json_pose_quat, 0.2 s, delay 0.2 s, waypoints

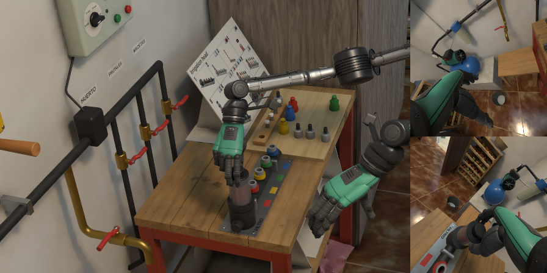R 641 -82 925, 3 0 -100, 25 97 1, 53, tips 15 13 125, 24 81 126, 6 80 125, -10 40 66, -21 39 59. L 428 305 1075, 0 0 -100, -99 -17 0, 96, tips 15 12 123, 21 -106 124, 4 -106 125, -13 -107 122, -28 -104 102. Base. Camera 594 1346 1970, 7 -84 -54, -99 -1 -11
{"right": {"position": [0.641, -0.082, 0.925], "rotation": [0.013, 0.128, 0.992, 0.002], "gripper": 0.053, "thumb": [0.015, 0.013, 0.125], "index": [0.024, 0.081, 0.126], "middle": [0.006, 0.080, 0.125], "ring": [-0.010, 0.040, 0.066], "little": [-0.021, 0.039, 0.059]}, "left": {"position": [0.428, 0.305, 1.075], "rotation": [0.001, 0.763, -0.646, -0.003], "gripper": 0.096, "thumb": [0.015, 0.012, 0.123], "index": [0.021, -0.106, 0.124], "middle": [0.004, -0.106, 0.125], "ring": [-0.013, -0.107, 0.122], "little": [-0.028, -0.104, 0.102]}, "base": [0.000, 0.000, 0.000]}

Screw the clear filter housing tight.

{"right": {"position": [0.639, -0.083, 0.924], "rotation": [0.006, 0.489, 0.872, 0.006], "gripper": 0.036, "thumb": [0.017, 0.030, 0.122], "index": [0.023, 0.072, 0.124], "middle": [0.006, 0.071, 0.123], "ring": [-0.010, 0.040, 0.061], "little": [-0.020, 0.039, 0.056]}, "base": [0.000, 0.000, 0.001]}
